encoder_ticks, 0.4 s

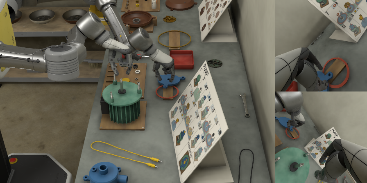R joints 89 45 -86 126 51 -93 87, 601 -72 244, 5 -31 -95, 99 16 0, 15, tips 15 29 134, 16 72 135, 7 47 80, -11 43 71. L joints 73 44 -97 87 38 -43 75, 771 150 53, 5 6 -100, -97 23 -4, 20, tips 14 -25 134, 16 -76 135, 7 -47 80, -11 -44 72. Torso joints 724. Base. Camera 782 -1569 1246, -7 80 -59, 100 5 -4
3061,2563,1068,3480,2632,988,3033,15,15,29,134,16,72,135,7,47,80,-11,43,71,2883,2550,949,3038,2480,1555,2897,20,14,-25,134,16,-76,135,7,-47,80,-11,-44,72,724,0,0,2048

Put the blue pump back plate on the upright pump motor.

3061,2563,1068,3481,2632,988,3033,15,15,29,133,16,72,135,7,47,80,-11,43,72,2866,2531,950,3009,2476,1567,2893,18,14,-28,133,16,-73,135,7,-48,80,-11,-43,71,724,0,0,2048
